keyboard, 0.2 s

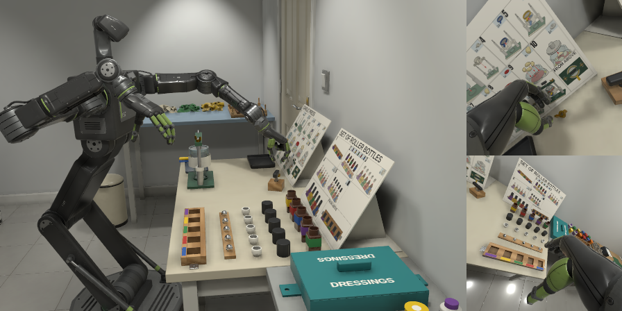R -245 285 1192, -1 100 0, 98 1 -19, 96, tips 15 -12 123, 21 106 124, 4 106 125, -13 107 122, -28 104 102. L 177 520 1737, 0 100 0, -100 0 3, 23, tips 15 -28 124, 24 -66 126, 6 -66 125, -10 -40 66, -22 -39 60. Base. Camera 597, -1 28 96, 100 3 0

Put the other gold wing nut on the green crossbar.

L> a1 f22 s9
